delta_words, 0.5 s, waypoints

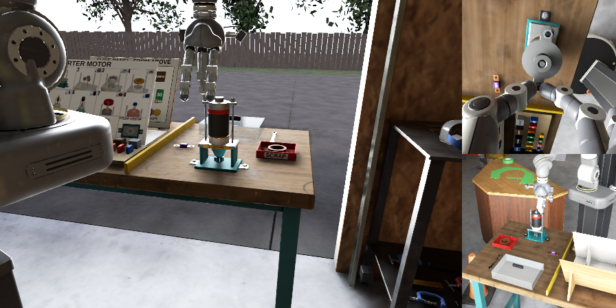R -64 120 829, 0 100 0, -11 0 -99, 2, tips 0 -15 174, 30 115 165, 0 10 175, -30 115 165. Base. Camera 329, 0 34 94, 100 -1 0

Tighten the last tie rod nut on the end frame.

R left 1 down 3 away 1 tipaway 0 open 15t500494502i500510492m500508503r500509493 B500500500
